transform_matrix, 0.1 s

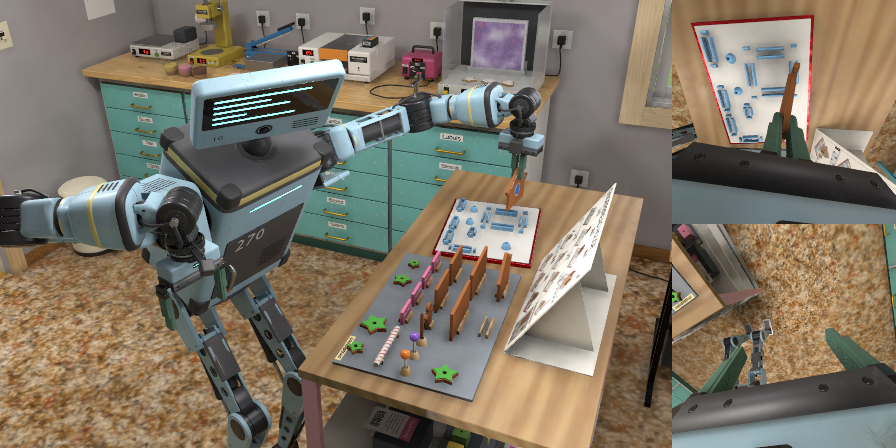R 328 -375 261, 0 0 -100, 0 -100 0, 110. L 462 644 193, -1 0 -100, 100 10 -1, 7. Base. Camera 1237 -962 1012, -59 64 -49, 75 66 -4
right matrix: 1.000 0.000 0.002 0.328 0.000 -1.000 0.000 -0.375 0.002 0.000 -1.000 0.261; gripper: 0.110
left matrix: -0.096 0.995 -0.008 0.462 0.995 0.096 0.001 0.644 0.002 -0.008 -1.000 0.193; gripper: 0.007
base: 0.000 0.000 0.000

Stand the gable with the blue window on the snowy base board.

right matrix: 1.000 0.000 0.001 0.328 0.000 -1.000 0.000 -0.375 0.001 0.000 -1.000 0.261
left matrix: -0.292 0.956 -0.011 0.468 0.956 0.292 0.007 0.680 0.010 -0.009 -1.000 0.171; gripper: 0.000
